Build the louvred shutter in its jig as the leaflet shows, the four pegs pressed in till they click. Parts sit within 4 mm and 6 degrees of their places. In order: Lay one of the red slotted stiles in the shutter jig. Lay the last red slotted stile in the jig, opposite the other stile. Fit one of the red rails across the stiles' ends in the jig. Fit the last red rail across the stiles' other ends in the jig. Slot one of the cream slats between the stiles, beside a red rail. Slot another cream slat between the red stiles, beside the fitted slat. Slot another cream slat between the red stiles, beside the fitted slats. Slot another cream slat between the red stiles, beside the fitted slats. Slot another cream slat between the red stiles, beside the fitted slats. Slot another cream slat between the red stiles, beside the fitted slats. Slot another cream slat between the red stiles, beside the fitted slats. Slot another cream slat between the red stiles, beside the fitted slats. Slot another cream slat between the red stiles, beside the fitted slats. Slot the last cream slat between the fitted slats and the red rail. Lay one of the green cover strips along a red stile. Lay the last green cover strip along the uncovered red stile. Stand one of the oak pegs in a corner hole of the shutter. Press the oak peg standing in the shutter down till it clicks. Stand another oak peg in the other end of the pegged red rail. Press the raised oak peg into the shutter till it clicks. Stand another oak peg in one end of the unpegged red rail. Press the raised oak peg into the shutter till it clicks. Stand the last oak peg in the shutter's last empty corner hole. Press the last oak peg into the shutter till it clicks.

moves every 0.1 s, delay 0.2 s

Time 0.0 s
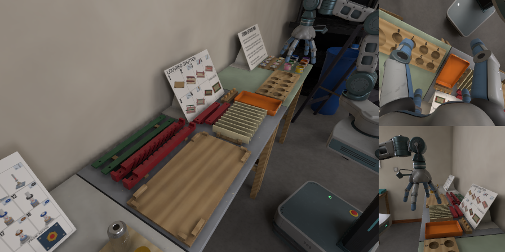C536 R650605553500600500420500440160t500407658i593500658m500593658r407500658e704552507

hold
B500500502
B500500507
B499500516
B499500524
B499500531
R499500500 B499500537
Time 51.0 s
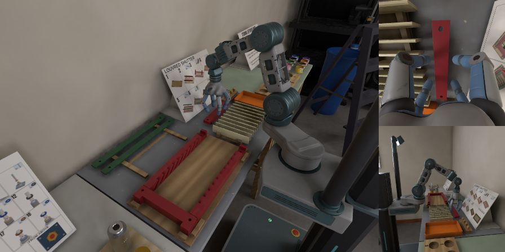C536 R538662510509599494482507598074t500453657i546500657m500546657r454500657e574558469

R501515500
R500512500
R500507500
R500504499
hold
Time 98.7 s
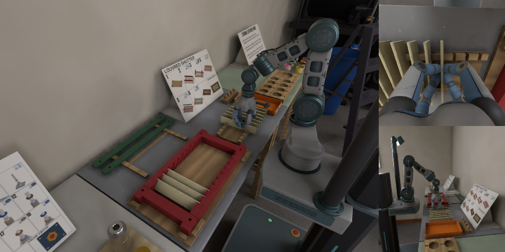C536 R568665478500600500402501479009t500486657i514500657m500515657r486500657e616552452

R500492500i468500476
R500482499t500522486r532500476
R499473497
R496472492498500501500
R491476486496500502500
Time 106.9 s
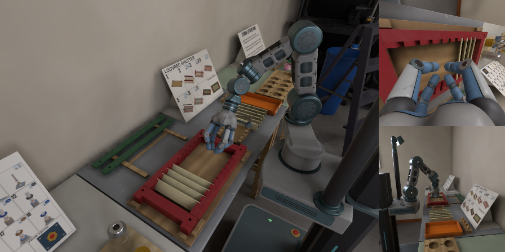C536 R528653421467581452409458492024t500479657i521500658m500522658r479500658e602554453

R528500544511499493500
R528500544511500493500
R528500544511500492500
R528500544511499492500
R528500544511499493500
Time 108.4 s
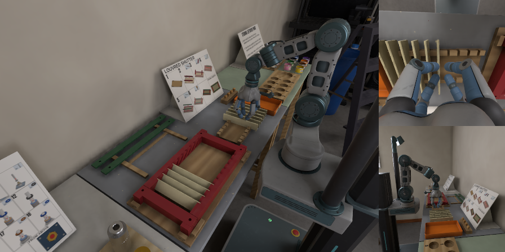C536 R572655483499600498402499479024t500479657i521500658m500522658r479500658e623552449

R500503500501500500500
R500501500
hold
hold
R500503500
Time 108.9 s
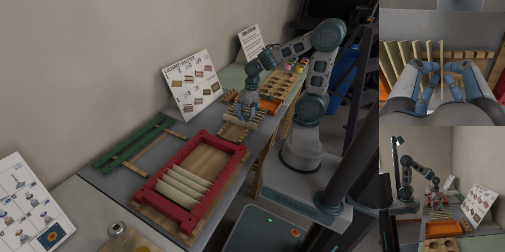C536 R573659485500600500402500478024t500479657i521500658m500522658r479500658e621552451

R500506500
R500510500e497504504
R500512500
R500510500
R499506500
hold
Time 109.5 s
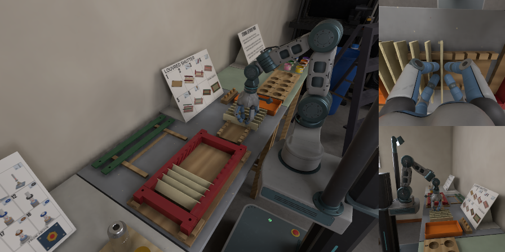C536 R573663485500600500402500479024t500479657i521500658m500522658r479500658e619553452

hold
Rt500505500i495500500m500495500r505500500
hold
Rt500505500i495500500m500495500r505500500
Rt500505500i495500500m500495500r505500500
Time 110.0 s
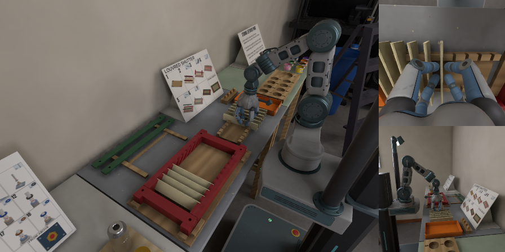C536 R573665485500600500402500479022t500480657i521500658m500521658r479500658e618553453

Rt500505500i495500500m500495500r505500500
Rt500501499i498500499m500498499r502500499
Rt500509494i484500491m500484491r515500491
Rt500518488i471500481m500471481r528500481
Rt500524484i464500473m500464473r535500473
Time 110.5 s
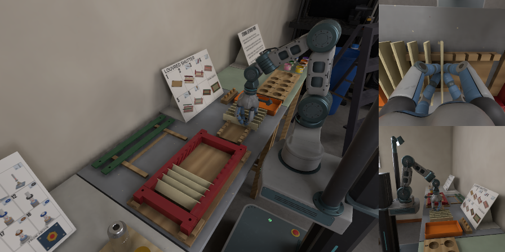C536 R573665485500600500402500479012t500485658i516500659m500516659r485500658e618553453

R500497500t500522486i466500474m500466474r534500475
R500492500
R499482500m500467475r533500476
R498473498
R495471493498500501500
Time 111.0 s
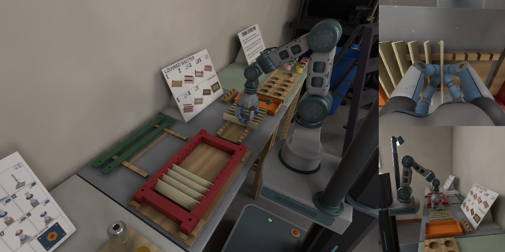C536 R573663485500600500402500478007t500487656i513500656m500513656r487500656e619553452

R491476486496500502500
R484485476493500504500
R479494466491500505500
R475499460489500506500
R472501456488501507500
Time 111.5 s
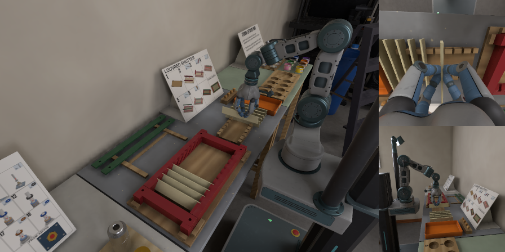C536 R568651479497600495402496479007t500487656i513500656m500513656r487500656e625552448

R471501455487501508500
R471501455487500508500
R472501454487500507500
R471502454487501507500
R471502454487501508500
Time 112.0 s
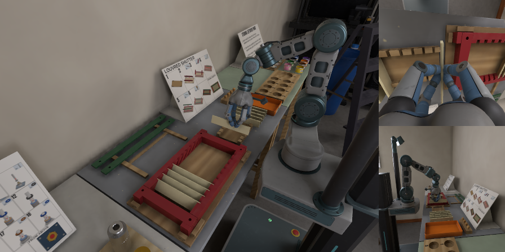C536 R553651456484596476404479482007t500487656i513500656m500513656r487500656e620552450

R471501454487500508500
R472501454487500508500
R471501455487501508500
R471501456488501508500e474506503
R473502457488500507500e472507500
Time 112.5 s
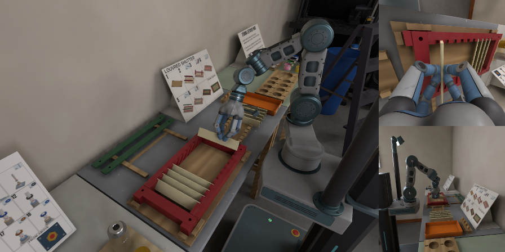C536 R536651432471586457408463489007t500487656i513500656m500513656r487500656e609553452

R477504462490500506500e472507499
R480507469492501505500e473507498
R485510477495501504500e478507497
R490511483
R493508490
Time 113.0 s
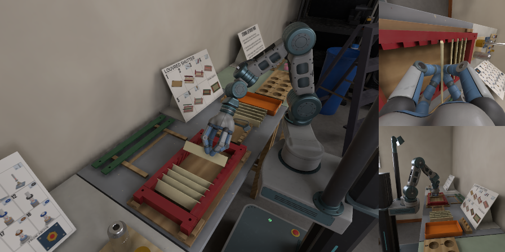C536 R522653411462573443412452497007t500487656i513500656m500513656r487500656e595556453

R496505495
hold
R500501500
hold
Rt500520487i466500474
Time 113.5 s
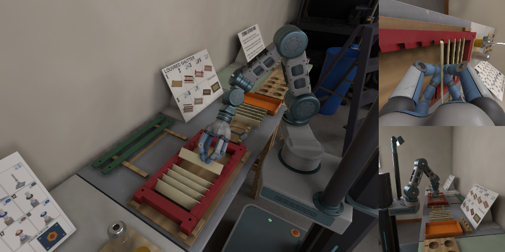C536 R518656406460571442413450499007t500487656i513500656m500513656r487500656e589558452

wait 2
R500501500499500501500
hold
R499502499499500501500
R498503497
R498504496
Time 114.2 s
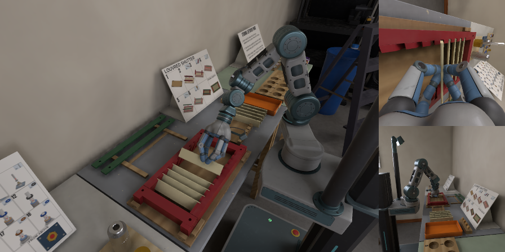C536 R518657406459570441414449499007t500487656i513500656m500513656r487500656e588558452

R498504496
R498504497
R497504497
R497504497
R498504496t500520488m500466474
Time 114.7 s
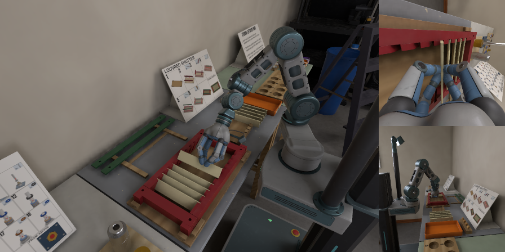C536 R517659405459570441414449499007t500487656i513500656m500513656r487500656e586559452

R498504496
R498504497
R498504497
R498504497
R498504496
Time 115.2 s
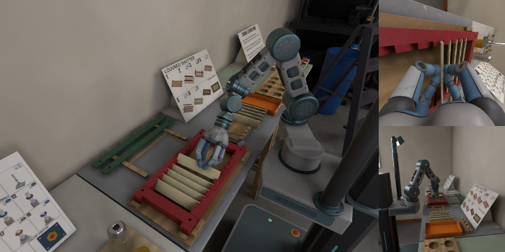C536 R515661403459570441414449499007t500487656i513500656m500513656r487500656e583560451

R498504496
R498504496
R498504497
R498504497
R498504497
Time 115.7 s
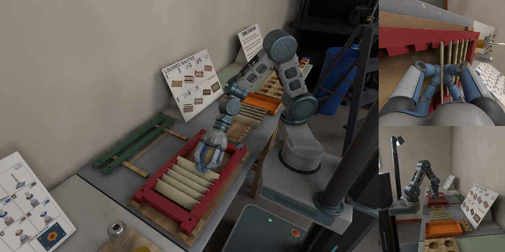C536 R514663401459570441414449499007t500487656i513500656m500513656r487500656e580561450

R498504496
R498504496
R498504497
hold
hold
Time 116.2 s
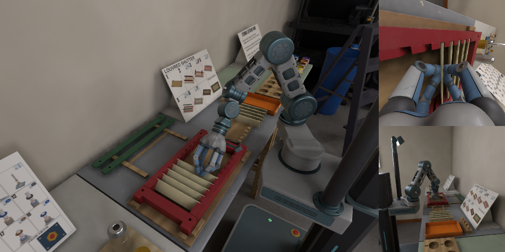C536 R513666399459570441414449499007t500487656i513500656m500513656r487500656e577562449

Rt500519489i467499475m500467475r531499477
Rt500509495i483500490m500483490r516500491
Rt500499500i501500500m500501500r499500500
Rt500498500i502500500m500502500r498500500
Rt500496500i504500500m500504500r496500500
Rt500492500i508500500m500508500r492500500
Rt500490501i509500500m500509500r491500500
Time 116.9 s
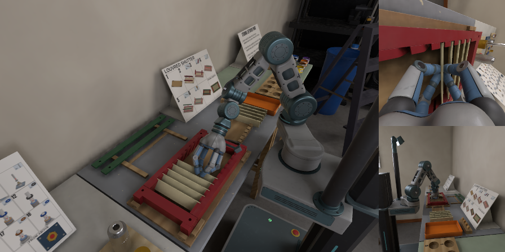C536 R513666399459570441414449499011t500485656i515500657m500515657r485500657e576563449

Rt500494501
Ri503500501m500503501r497500501
R500499501
R501497502
R505490508
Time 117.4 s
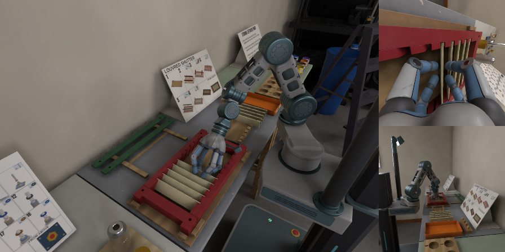C536 R513666399459570441414449499030t500476657i524500657m500525657r476500657e576563449

R510482516i498500500m500498500r502500500
R516476525501500499500t500502499i494500498m500494498r505500498
R520474532502500499500t500509496i483500492m500484492r516500493
R524479537505500497500t500504499i493500497m500493497r507500497
R526488541507500495500t500508496i486500493m500486493r514500493
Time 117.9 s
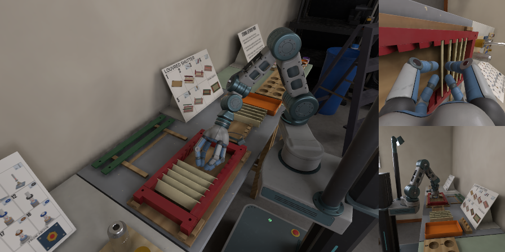C536 R517659405459570441414449499028t500476657i523500658m500523658r477500657e586559452

R527495543509499494500t500498501i502500501m500502501r498500501
R527498543510499493500t500504498i494500497m500494497r506500497
R528499544511499493500t500496503i505500503m500504503r496500503
R528500544511499493500t500502500i497500499m500496499r504500499
R528500544511499493500t500495503i510500504m500509504r490500504
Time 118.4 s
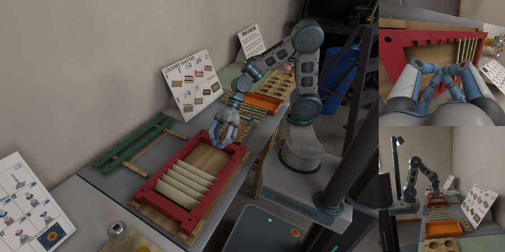C536 R532653426466580451410457493011t500483654i512500653m500513653r488500653e605554454

R527500544511499492500i509500504r491500504
R527500545511500492500
R527500545511500493500
R528500544511499493500
R528500544512499493500
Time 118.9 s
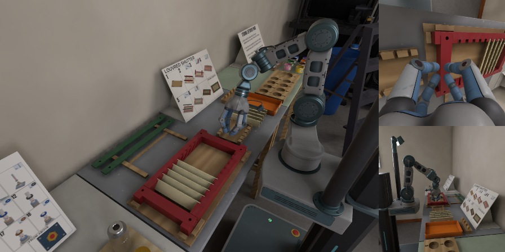C536 R548653450477592467405471485022t500479657i520500657m500520657r480500657e617552452

R528500544512499493500
R528500545511500493500
R527500544511500492500
R526500542511500493500
R522502536510500494500
